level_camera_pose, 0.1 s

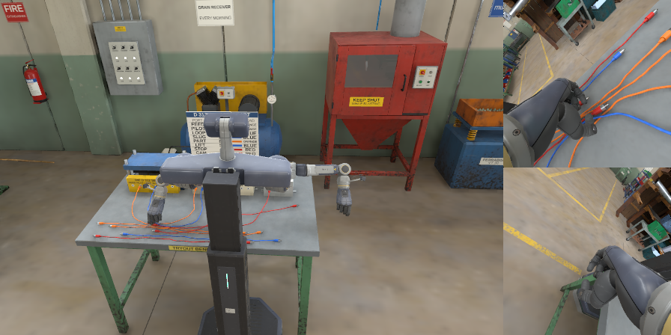R 472 1155 1442, 3 100 0, -10 0 -100, 9, tips 17 30 106, 18 64 107, 6 43 74, -10 40 66, -22 39 59. L -572 1199 1463, -3 100 1, 29 0 96, 13, tips 17 -26 106, 18 -64 107, 6 -43 74, -10 -41 65, -21 -39 59. Base. Camera 1232, -2 51 86, 100 3 0
R618789611503600500490500400009t500500500i500500500m500500500r500500500l500500500 L357800616497600501529500596013t500500500i500500500m500500500r500500500l500500500 B500500500

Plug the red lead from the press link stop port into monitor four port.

R618789611502600500490500400009t499501500i500499500 L359800616497600501529500596011t500498500i500501500m500500501r500501500
